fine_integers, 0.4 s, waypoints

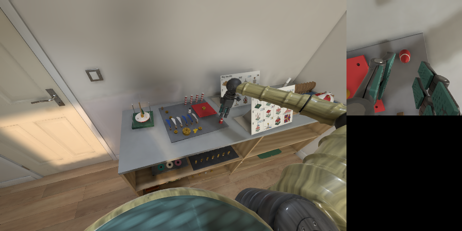R 611 -617 908, -1 0 -100, -84 54 1, 42. Base. Head -21 42. Camera 128 -32 1488, 69 -26 -68, -35 -94 0
61080,-61694,90834,14996,-27485,-104,4203,0,0,0,-3587,7410

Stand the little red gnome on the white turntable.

60700,-62282,89447,14735,-27583,-63,4205,-4,1,-3,-3586,7409
